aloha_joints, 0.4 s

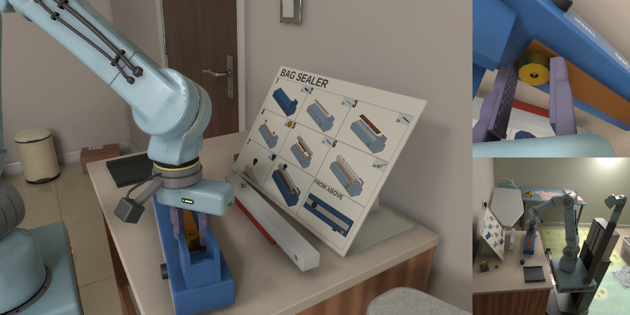R joints 40 11 0 120 -16 58 -97, 348 -249 80, -1 1 -100, -66 76 1, 31. Torso joints 414. Base. Camera 211 -688 398, 43 81 -40, 88 -48 -2
[0.705, 0.192, -0.008, 2.097, -0.271, 1.013, -1.698, 0.44, 0.414, 0.000, 0.000, 0.000]

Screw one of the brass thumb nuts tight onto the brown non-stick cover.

[0.811, 0.197, 0.085, 2.091, -0.292, 1.007, -2.439, 0.44, 0.414, 0.000, 0.000, 0.000]
